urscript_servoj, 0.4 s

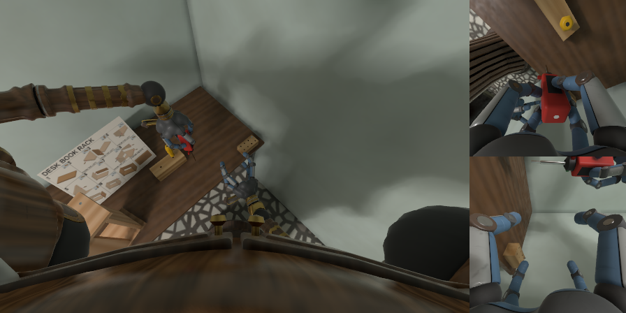R joints -35 -25 -3 86 23 31 24, 474 12 169, 90 44 0, 31 -64 71, 144, tips 0 -82 179, 81 0 179, 0 82 179, -82 1 179. L joints 59 80 -118 114 78 -64 -74, 531 241 292, -9 -15 -98, 65 74 -18, 30, tips 0 25 175, 11 -16 169, -24 -25 175, -34 15 179. Torso joints 613. Base. Camera 96 3 1075, 42 1 -91, 2 -100 0
servoj([-0.6074, -0.4408, -0.0590, 1.5030, 0.4043, 0.5480, 0.4122]) # right
rq_move(67) # right
set_thumb([0.000, -0.082, 0.179]) # right
set_index([0.081, 0.000, 0.179]) # right
set_middle([0.000, 0.082, 0.179]) # right
set_ring([-0.082, 0.001, 0.179]) # right
servoj([1.0291, 1.4037, -2.0680, 1.9844, 1.3649, -1.1106, -1.2899]) # left
rq_move(216) # left
set_thumb([0.000, 0.025, 0.175]) # left
set_index([0.011, -0.016, 0.169]) # left
set_middle([-0.024, -0.025, 0.175]) # left
set_ring([-0.034, 0.015, 0.179]) # left
set_torso([0.613])
set_base([0.000, 0.000, 0.0000])

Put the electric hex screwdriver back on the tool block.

servoj([-0.6072, -0.4399, -0.0587, 1.5005, 0.4047, 0.5491, 0.4128]) # right
set_index([0.082, 0.000, 0.179]) # right
set_ring([-0.082, 0.000, 0.179]) # right
servoj([1.2421, 1.4840, -2.1500, 2.1254, 1.2347, -1.0628, -1.3515]) # left
rq_move(236) # left
set_thumb([0.002, -0.006, 0.154]) # left
set_index([-0.011, 0.006, 0.153]) # left
set_middle([-0.010, 0.017, 0.147]) # left
set_ring([0.019, 0.000, 0.141]) # left
set_base([0.000, 0.000, -0.0004])
